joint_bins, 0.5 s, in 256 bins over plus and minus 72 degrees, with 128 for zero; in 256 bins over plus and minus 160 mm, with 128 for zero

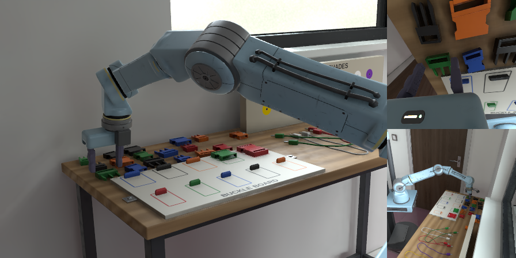R joints -16 65 -39 53 15 73 165, 776 14 830, 16 -5 -99, -35 -94 -1, 55. Torso joints 430. Base. Camera -1 738 1160, 58 -78 -24, -80 -60 -3

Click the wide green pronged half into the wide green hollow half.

128 130 128 128 129 126 129 191 128 128 128 128
